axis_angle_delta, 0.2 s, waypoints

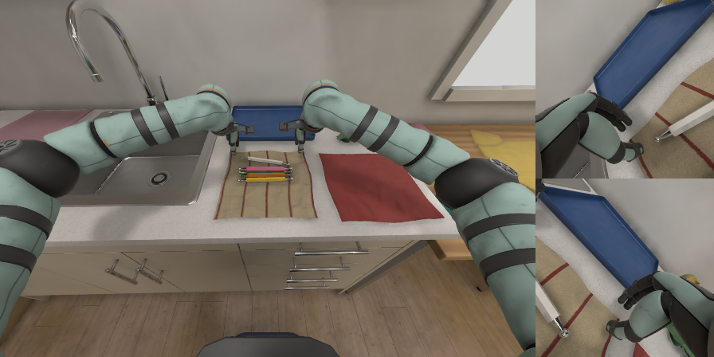R 648 -99 951, 0 0 -100, 100 0 0, 28, tips 13 20 104, 17 61 105, 4 61 105. L 650 105 942, 0 0 -100, -100 -1 0, 28, tips 13 -19 105, 18 -59 105, 3 -60 105. Base. Head 0 35. Camera 193 0 1293, 68 0 -73, 0 -100 0

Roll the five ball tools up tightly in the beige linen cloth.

right position: 0.3 0.2 -1.0; rotation: 0.62 -0.78 0.02 0.2; gripper: 2.4; thumb: 0.0 0.3 0.0; index: 0.0 -0.4 -0.1; middle: 0.0 -0.1 -0.1
left position: -0.1 0.0 -0.2; gripper: 2.8; thumb: 0.0 0.1 0.0; index: 0.0 -0.1 0.0; middle: 0.0 0.1 0.0
base: 0.0 0.0 0.0
